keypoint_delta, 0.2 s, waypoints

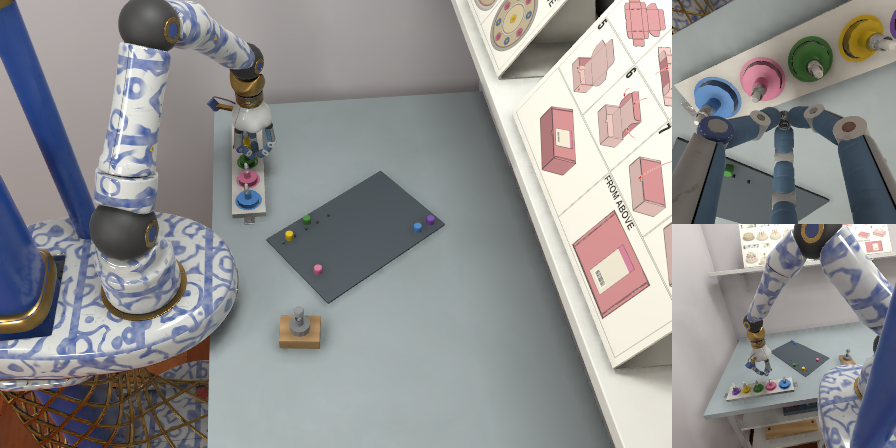R -183 1133 1193, 0 100 0, 73 0 68, 7, tips 0 -12 146, 11 6 146, -9 5 146. Base. Camera 1220, 0 76 65, 100 0 0

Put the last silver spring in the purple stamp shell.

R485491553508500506493500500t500506497i494495496m506497497 B500500500
